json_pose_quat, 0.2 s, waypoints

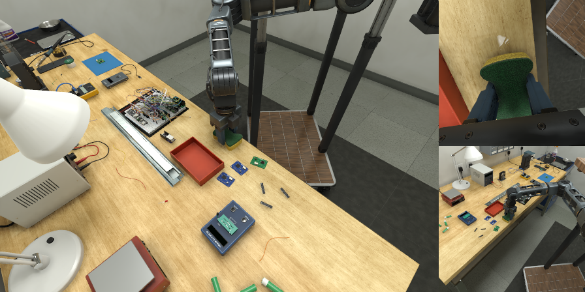R 627 -409 18, -1 0 -100, -71 71 1, 45. Camera 1158 -373 603, -64 -8 -77, -4 100 -7
{"arm": {"position": [0.627, -0.409, 0.018], "rotation": [0.004, 0.382, -0.924, -0.001], "gripper": 0.045}}

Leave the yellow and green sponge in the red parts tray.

{"arm": {"position": [0.645, -0.398, 0.014], "rotation": [0.003, 0.390, -0.921, -0.002], "gripper": 0.044}}
